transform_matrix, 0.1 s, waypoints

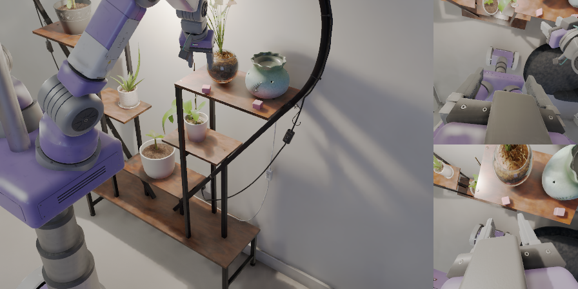R 509 -167 1134, 36 18 -92, 44 -90 -1, 51. L 363 -5 1375, 0 0 -100, 0 -100 0, 94. Camera -496 -982 1766, 65 49 -59, 60 -80 -1
right matrix: 0.826 0.437 0.357 0.509 0.397 -0.899 0.181 -0.167 0.400 -0.008 -0.916 1.134; gripper: 0.051
left matrix: 1.000 0.000 0.001 0.363 0.000 -1.000 0.000 -0.005 0.001 0.000 -1.000 1.375; gripper: 0.094

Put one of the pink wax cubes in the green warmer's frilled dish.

right matrix: 0.801 0.460 0.382 0.542 0.415 -0.888 0.199 -0.147 0.431 0.000 -0.902 1.076
